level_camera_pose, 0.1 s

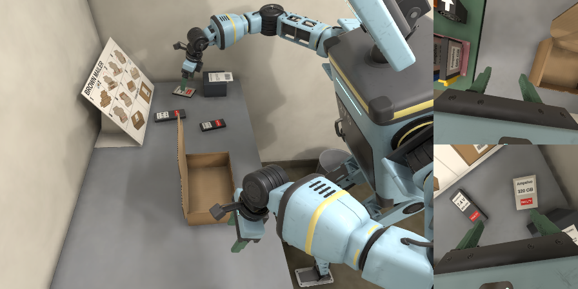R -133 684 1057, -28 96 8, 28 0 96, 100. L 42 647 314, -26 97 -2, -10 0 100, 60. Base. Camera 801, 0 72 70, 100 0 0
R467671514472596508528500596100 L511662329474597498490500600060 B500500500

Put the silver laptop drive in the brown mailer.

R462672526474596509532500595100
